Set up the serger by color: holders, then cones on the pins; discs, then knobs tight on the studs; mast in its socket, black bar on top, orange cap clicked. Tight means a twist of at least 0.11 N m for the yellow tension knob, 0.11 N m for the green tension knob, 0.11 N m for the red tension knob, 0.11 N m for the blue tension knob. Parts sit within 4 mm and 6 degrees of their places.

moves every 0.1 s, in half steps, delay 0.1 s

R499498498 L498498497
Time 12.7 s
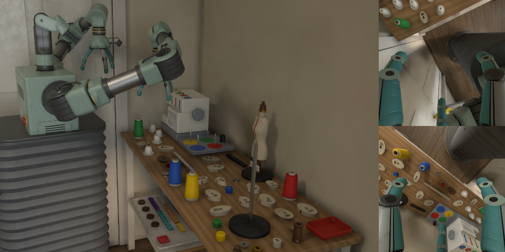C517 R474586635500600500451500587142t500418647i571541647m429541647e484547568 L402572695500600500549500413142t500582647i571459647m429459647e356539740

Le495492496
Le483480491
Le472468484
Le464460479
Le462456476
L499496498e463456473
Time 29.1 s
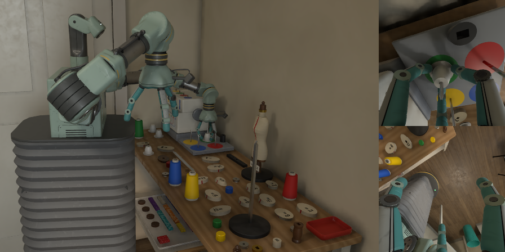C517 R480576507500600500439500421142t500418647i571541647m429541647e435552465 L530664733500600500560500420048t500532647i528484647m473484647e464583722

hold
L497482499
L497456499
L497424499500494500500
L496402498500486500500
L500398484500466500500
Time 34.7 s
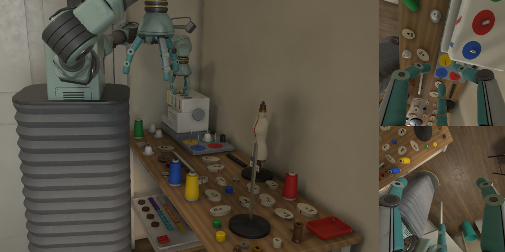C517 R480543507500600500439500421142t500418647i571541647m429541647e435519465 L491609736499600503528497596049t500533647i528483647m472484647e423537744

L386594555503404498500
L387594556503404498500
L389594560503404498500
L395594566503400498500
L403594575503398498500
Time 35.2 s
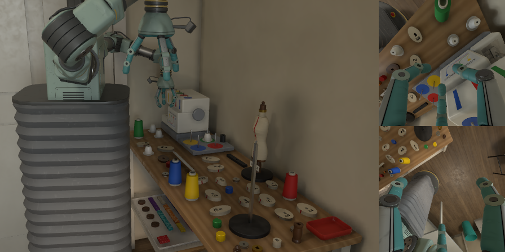C517 R480543507500600500439500421142t500418647i571541647m429541647e435519465 L470628747498600504465496594049t500533647i528483647m472484647e403548748

L413594585505394497500
L424594595505392497500
L436592604507392496500
L450590611506390494500
L465584621506392494500
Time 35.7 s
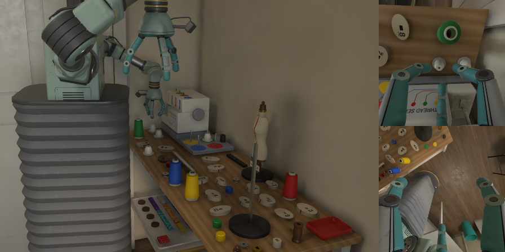C517 R480543507500600500439500421142t500418647i571541647m429541647e436519465 L456647765497600505412495548049t500533647i528483647m472484647e398552748

L481578623506396494500
L495564615506408494500
L503548594507426496500
L504528561505454497500
L501512529503476498500
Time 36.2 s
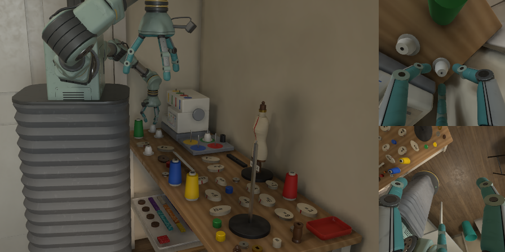C517 R480543507500600500439500421142t500418647i571541647m429541647e436519465 L454660786497600506400497491049t500533647i528483647m472484647e413557747

hold
hold
hold
hold
hold
hold
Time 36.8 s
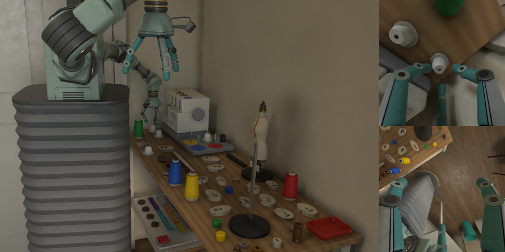C517 R480543507500600500439500421142t500418647i571541647m429541647e435519465 L454660787497600506401498487049t500533647i528483647m472484647e414558747

hold
L498496497
hold
hold
L499496498
hold
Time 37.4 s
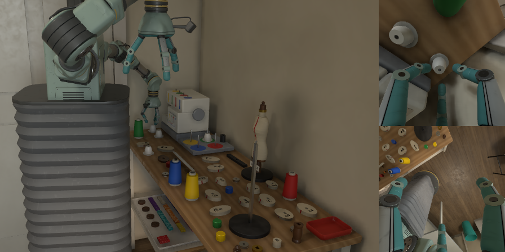C517 R480543507500600500439500421142t500418647i571541647m429541647e435519465 L454660787497600506401498487049t500533647i528483647m472484647e413558747

hold
L502512496
L505528497
L507544496
L502550496
L501546497
L499538498
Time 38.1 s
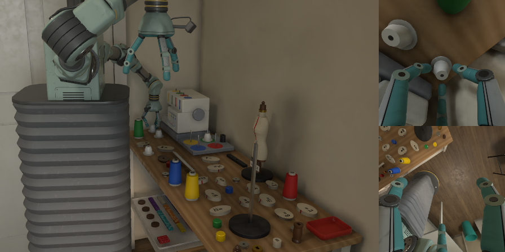C517 R480543507500600500439500421142t500418647i571541647m429541647e435519465 L455668786497600506401498487049t500533647i528483647m472484647e419563745

hold
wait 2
L499498498
hold
hold
Lt500496500i496502500m503502500
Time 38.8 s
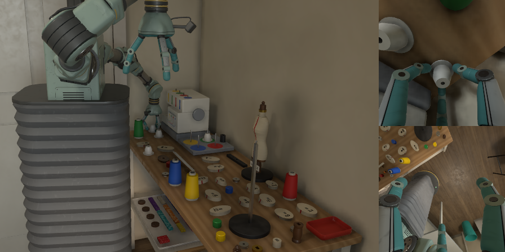C517 R480543507500600500439500421142t500418647i571541647m429541647e435519465 L455671786497600506401498487049t500533647i528483647m472484647e420566744

Lt500495500i496503500m504502500
Lt500495500i496503500m504502500
Lt500495500i496503500m504502500
Lt500495500i496503500m504502500
Lt500495500i496503500m504503500
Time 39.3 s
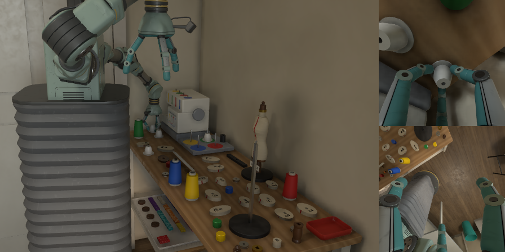C517 R480543507500600500439500421142t500418647i571541647m429541647e435519465 L455671786497600506401498487036t500526647i523487647m477487647e420566744

Lt500501500i495503500m504503500
Li500500499m504503500
Lt500494498i493504497m505503498
Lt500487495i488507494m511505494
L497492499t500483494i482510492m516508492
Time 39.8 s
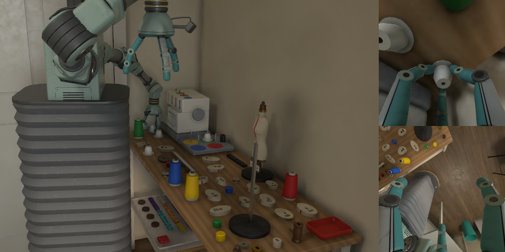C517 R480543507500600500439500421142t500418647i571541647m429541647e435519465 L455671786497600506401498487033t500525647i523487647m480489646e420566744

L498468497500502500500t500485494i481511491
L499440494500506500500m514509493
L502410476500512500500
L503392451500518500500t500492497i488508494m508506496
L505392420500520500500e403446514
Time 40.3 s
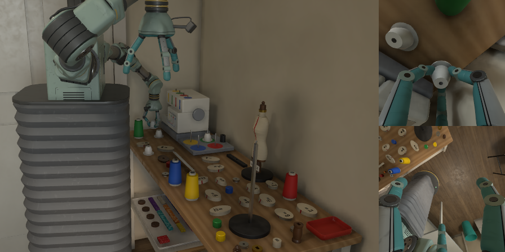C517 R480543507500600500439500421142t500418647i571541647m429541647e435519465 L455660784497600506400498492029t500522646i520488646m481489646e413557747

L508400400500520500500t500491497m510506496
L510412384500520500500t500489496i487509494m512507495
L514420380500522500500t500488495i485510492m513508493
L521424375500524500500i484510492m514508493
L526426377500524500500
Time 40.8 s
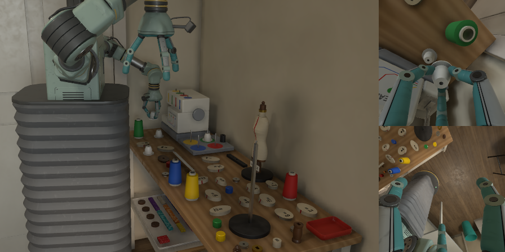C517 R480543507500600500439500421142t500418647i571541647m429541647e436519465 L458643763498600507400498506029t500522646i520488646m481489646e397552748

L539424383500524500500
L552422389500524500500
L568422399500524500500
L579422406498524501500
L589422416498524501500
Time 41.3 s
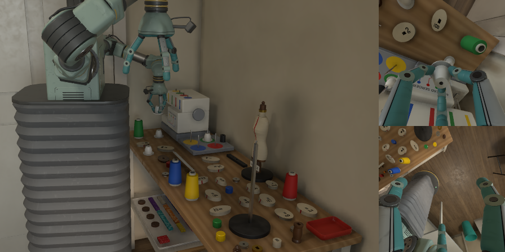C517 R480543507500600500439500421142t500418647i571541647m429541647e436519465 L468629742500600507403498522029t500522646i520488646m481489646e402550748

Re503500501 L597424425498522501500e602474490
L604424433499522498500
L611426440499520498500
L614428445500520500500
L613430451500520500500
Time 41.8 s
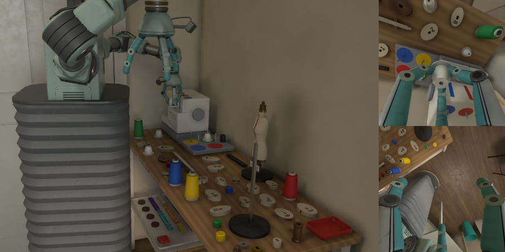C517 R480543507500600500439500421142t500418647i571541647m429541647e436519465 L489615729501600507407498536029t500522646i520488646m481489646e422545745

L601438458500518500500
L585448467499514498500t500487495i484511492
L555464479
L528480488
hold
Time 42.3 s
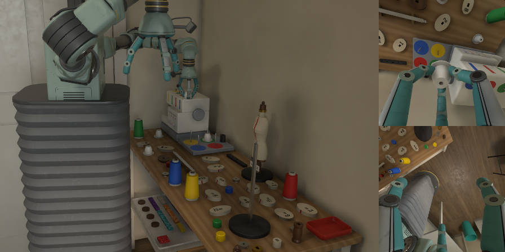C517 R480543507500600500439500421142t500418647i571541647m429541647e435519465 L504606723501600506410498544029t500522646i520488646m481489646e436541740

hold
hold
hold
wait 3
L497498502
hold
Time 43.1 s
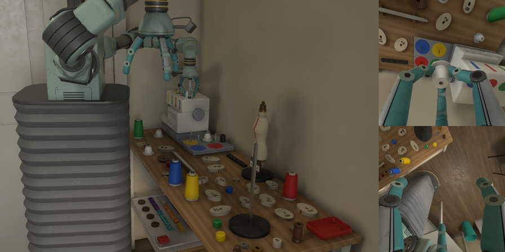C517 R480543507500600500439500421142t500418647i571541647m429541647e435519465 L505606723501600506410498544029t500522646i520488646m481489646e437541740

hold
hold
hold
R497502499 L497502499
R497510499e503512501 L497512499e507506496
R497526499e503528501 L497526499e507522496
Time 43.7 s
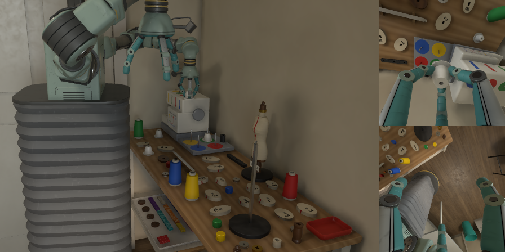C517 R480543507500600500439500421142t500418647i571541647m429541647e436519465 L505606723501600506410498544029t500522646i520488646m481489646e437541740

R497544499e503546501 L497544499e507540496
R497562499e503560501 L497560499500502500500e505558497
R497570499e503570498 L498570501e506568499
R497568499e503568498 L498568501e506566499
R497558499e503560501 L498558501e505560497
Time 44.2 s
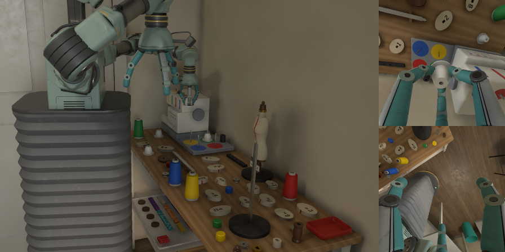C517 R480555507500600500439500421142t500418647i571541647m429541647e436531464 L505618723501600506411498545029t500522646i520488646m481489646e437551740

R497556499e503556501 L497554499i485512491m513508494e505558497
R497550499e501552502 L497550499e503556498
R497554499e503556501 L497554499e505558497
R497552499e504554502 L497552499e505558497
R497554499e503556501 L497554499e505558497
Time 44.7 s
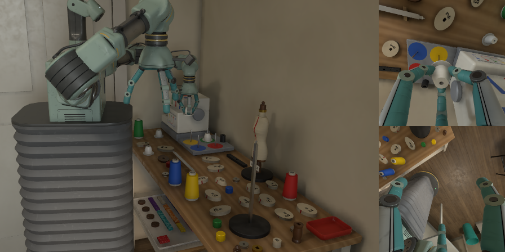C517 R480566507500600500439500421142t500418647i571541647m429541647e436542464 L505629723501600506411498545029t500522647i521489646m482489646e437562740

R497554499e503554501 L497552499e505558497
R497550499e501552502 L498550501e503554498
R497544499e502546503 L498544501e503552498
R497532499e500536504 L498532501e503542498
hold
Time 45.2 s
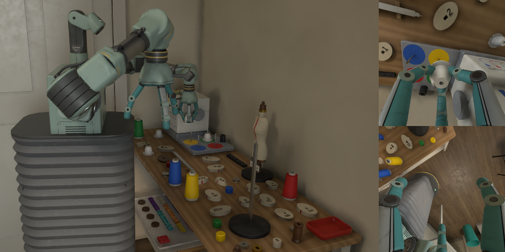C517 R480575507500600500439500421142t500418647i571541647m429541647e436552465 L505639723501600506411498545029t500522647i521489646m482489646e437572740

hold
hold
hold
hold
L524504490500502500500
R497498499 L554506481498504501500
